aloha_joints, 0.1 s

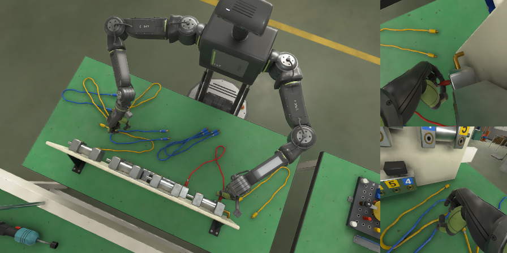R joints 89 72 -103 107 -135 52 -74, 540 -365 911, 29 33 -90, 74 -68 -1, 14, tips 17 27 106, 17 68 107, 6 43 74, -10 41 66, -21 39 59. L joints 96 33 -102 68 -87 72 -38, 636 194 941, 33 -60 -73, 10 -74 66, 1, tips 15 -36 105, 19 -57 107, 7 -45 63, -10 -44 55, -22 -42 51. Torso joints 400. Base. Camera 649 54 2110, -22 -9 -97, -40 92 0
[1.671, 0.581, -1.787, 1.193, -1.522, 1.264, -0.661, 0.01, 0.015, -0.036, 0.105, 0.019, -0.057, 0.107, 0.007, -0.045, 0.063, -0.010, -0.044, 0.055, -0.022, -0.042, 0.051, 1.548, 1.264, -1.796, 1.876, -2.362, 0.908, -1.296, 0.14, 0.017, 0.027, 0.106, 0.017, 0.068, 0.107, 0.006, 0.043, 0.074, -0.010, 0.041, 0.066, -0.021, 0.039, 0.059, 0.400, 0.000, 0.000, 0.000]

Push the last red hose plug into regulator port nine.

[1.663, 0.535, -1.780, 1.101, -1.499, 1.291, -0.693, 0.00, 0.021, -0.058, 0.091, 0.024, -0.035, 0.092, 0.007, -0.045, 0.063, -0.010, -0.043, 0.055, -0.022, -0.042, 0.051, 1.547, 1.261, -1.796, 1.870, -2.360, 0.906, -1.297, 0.14, 0.017, 0.027, 0.106, 0.017, 0.069, 0.107, 0.006, 0.043, 0.074, -0.010, 0.041, 0.066, -0.021, 0.039, 0.059, 0.400, 0.000, 0.000, 0.000]
